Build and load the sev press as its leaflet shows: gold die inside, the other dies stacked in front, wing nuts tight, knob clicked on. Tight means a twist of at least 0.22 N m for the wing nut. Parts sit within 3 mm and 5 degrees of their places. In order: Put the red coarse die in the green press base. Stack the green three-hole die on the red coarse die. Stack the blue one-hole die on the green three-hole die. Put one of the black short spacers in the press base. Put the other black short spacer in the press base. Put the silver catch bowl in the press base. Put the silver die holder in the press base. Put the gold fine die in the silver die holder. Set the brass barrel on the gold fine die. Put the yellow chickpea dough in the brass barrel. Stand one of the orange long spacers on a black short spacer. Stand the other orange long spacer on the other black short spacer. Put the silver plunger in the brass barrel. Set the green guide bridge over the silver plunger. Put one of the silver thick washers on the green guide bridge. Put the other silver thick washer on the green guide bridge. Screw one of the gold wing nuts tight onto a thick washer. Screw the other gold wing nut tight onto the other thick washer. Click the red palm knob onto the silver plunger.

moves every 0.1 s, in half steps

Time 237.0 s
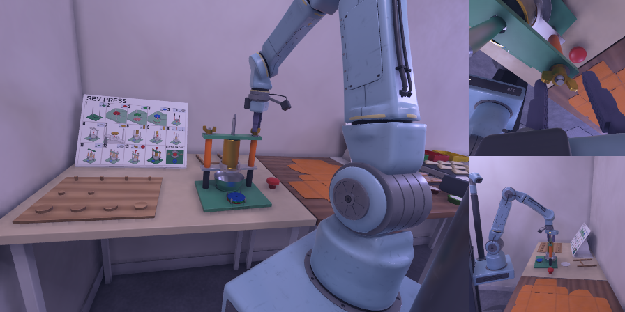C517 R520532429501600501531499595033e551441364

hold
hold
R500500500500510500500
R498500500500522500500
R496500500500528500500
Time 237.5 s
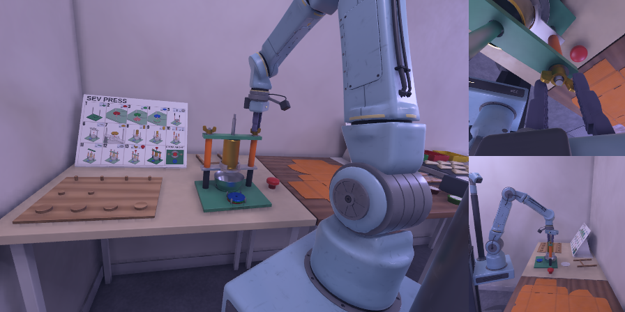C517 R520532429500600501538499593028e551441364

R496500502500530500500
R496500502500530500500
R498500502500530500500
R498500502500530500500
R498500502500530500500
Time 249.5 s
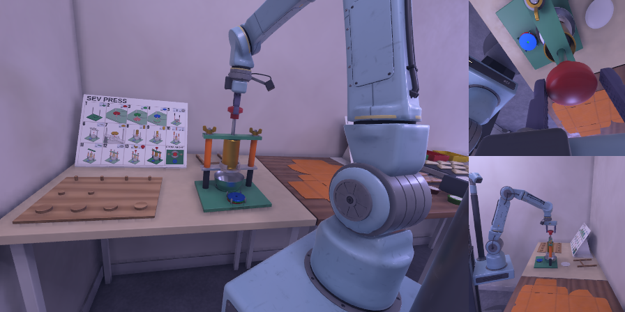C517 R503518420498600501495498600056e550440358

hold
hold
R502478498
R502456496500500500516
R500436496
R498430500
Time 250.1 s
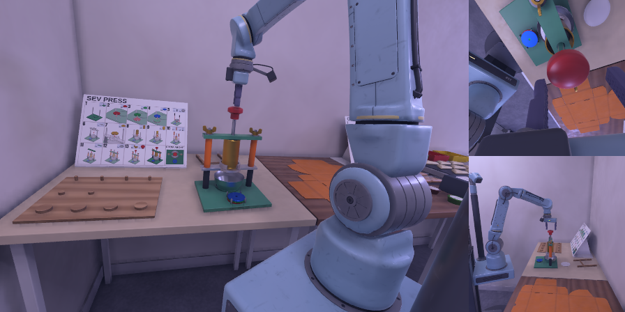C517 R503512420498600502495498600063e552439356

R500436500
R500452500
R500474500
hold
hold
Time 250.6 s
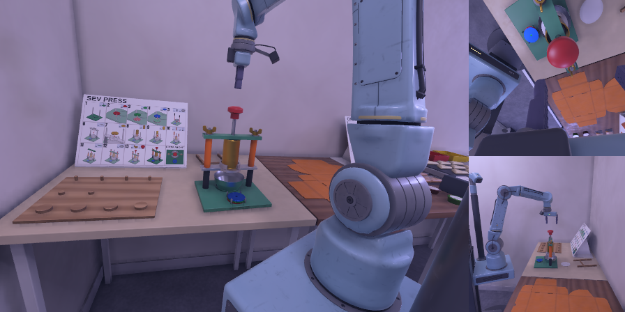C517 R503499420498600502495498600072e552438354

hold
hold
hold
hold
hold
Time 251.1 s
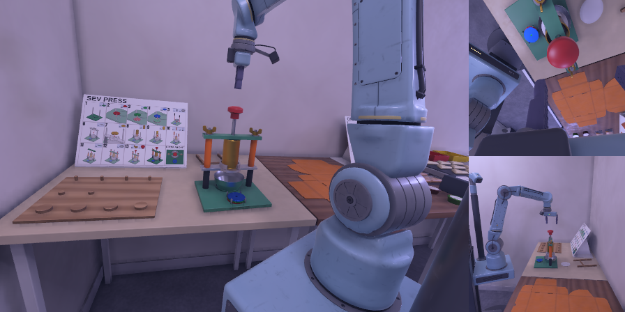C517 R503499420498600501495498600072e552438354

hold
hold
hold
hold
hold
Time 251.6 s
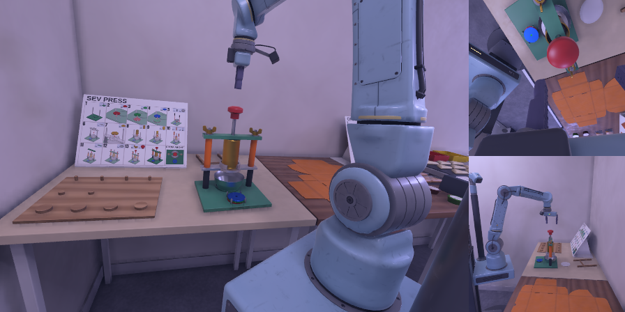C517 R503499420498600501495498600072e552438354

done
